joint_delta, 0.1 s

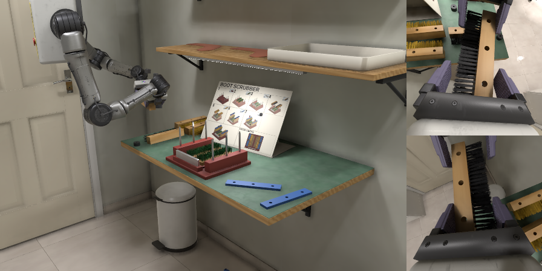R joints 6 6 -13 106 56 -92 115, 416 -60 170, 0 77 -64, 100 0 0, 69. L joints 39 42 -72 105 -92 40 -51, 417 60 172, 0 -80 -60, -100 0 -1, 86. Torso joints 527. Base. Camera -114 -1994 638, 36 88 -31, 92 -39 -3

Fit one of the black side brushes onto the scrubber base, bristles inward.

R500500501500502500499489 L500500500500500500500507 B500500500
